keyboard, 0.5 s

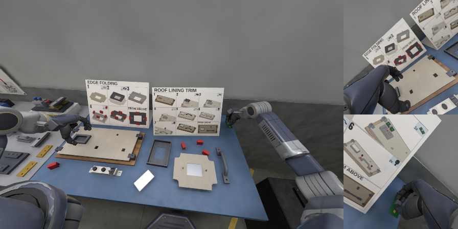R 364 532 490, 0 100 0, 2 0 100, 9, tips 15 35 124, 23 60 125, 6 60 125, -10 40 62, -21 40 56. L -384 396 295, 0 100 0, -12 0 -99, 61, tips 15 -9 124, 24 -84 125, 7 -84 125, -10 -41 66, -21 -39 59. Base. Head 7 43. Camera 596, 0 68 73, 100 0 0

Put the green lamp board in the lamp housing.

R> a30 r33 s92 q4 x9 ring 0 1 -4 little -1 0 -3 L> x1
